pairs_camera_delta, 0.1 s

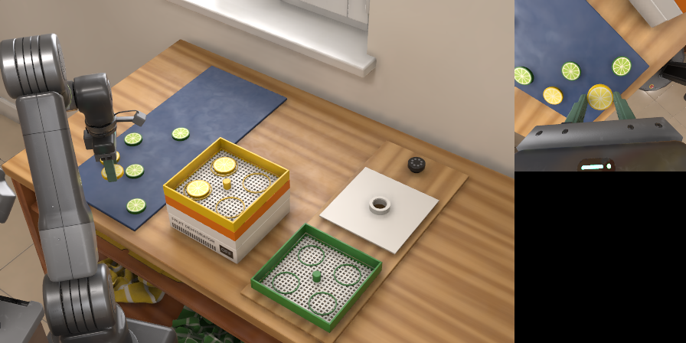R -341 -7 1881, 4 73 68, 13 67 -73, 48. Base. Camera 1352, -4 -73 -68

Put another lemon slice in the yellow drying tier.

position x=+32 y=-25 z=-33 rotation rx=-0.2 ry=+0.1 rz=+0.0 grip=-2 | base forward=+0 left=+0 turn_left=+0.0
